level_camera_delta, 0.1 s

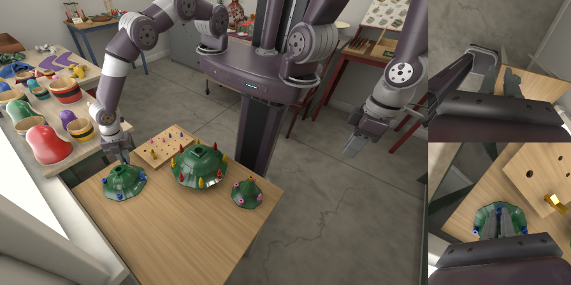R -351 591 500, -1 100 0, 96 1 28, 12. L 381 378 363, -1 100 1, -57 0 -82, 22. Base. Camera 1429, 1 70 71, 100 -1 0

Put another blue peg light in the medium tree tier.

R501506500500500500497 L500500500 B500500500
